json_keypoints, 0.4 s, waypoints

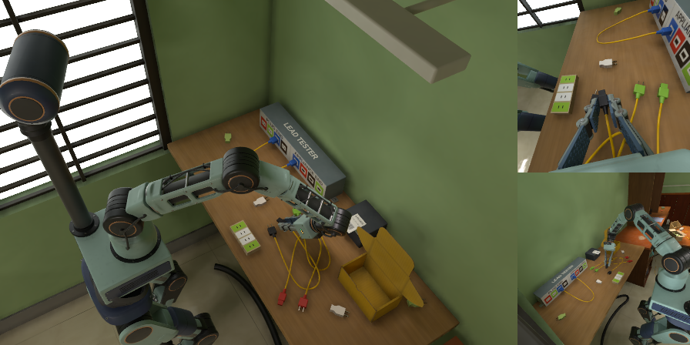R 500 -125 73, -13 65 -75, 98 20 0, 21. Base. Camera -63 -806 1378, 35 54 -76, 85 -53 1
{"arm": {"points": [515.8, -203.0, 163.0, 480.0, -129.4, 73.0, 519.6, -121.1, 73.1]}, "base": [0.0, 0.0, 0.000]}

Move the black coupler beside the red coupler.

{"arm": {"points": [518.3, -219.6, 191.0, 458.6, -166.0, 101.3, 473.6, -152.9, 101.3]}, "base": [-0.2, 0.0, 0.000]}
